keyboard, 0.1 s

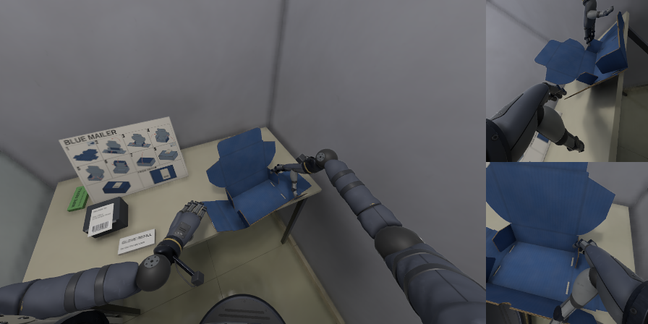R 170 627 451, -37 85 -38, -42 21 88, 96, tips 15 -37 106, 23 129 107, 3 132 107, -13 131 105, -30 125 84. L -170 599 269, -12 86 50, -44 41 -80, 96, tips 15 12 123, 21 -105 124, 4 -106 125, -12 -107 122, -28 -104 102. Base. Camera 703, 0 73 69, 100 0 0

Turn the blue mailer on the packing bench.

R> index -1 0 0
